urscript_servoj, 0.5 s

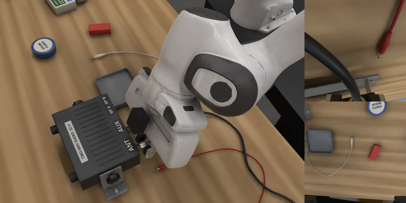R joints 4 -4 -2 120 6 59 -185, 607 -323 287, 9 9 -99, 9 -99 -9, 80. L joints 63 30 -30 117 -25 24 62, 602 24 56, 43 19 -88, -7 98 18, 27. Camera 714 293 619, -24 -52 -82, -92 38 3
servoj([0.0747, -0.0744, -0.0310, 2.0877, 0.1028, 1.0323, -3.2326]) # right
rq_move(0) # right
servoj([1.1038, 0.5315, -0.5267, 2.0496, -0.4432, 0.4197, 1.0837]) # left
rq_move(169) # left

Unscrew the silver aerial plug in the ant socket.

servoj([0.0749, -0.0750, -0.0309, 2.0889, 0.1027, 1.0306, -3.2330]) # right
servoj([1.2448, 0.7503, -0.5782, 1.7355, -0.5572, 1.0297, 1.0135]) # left
rq_move(255) # left
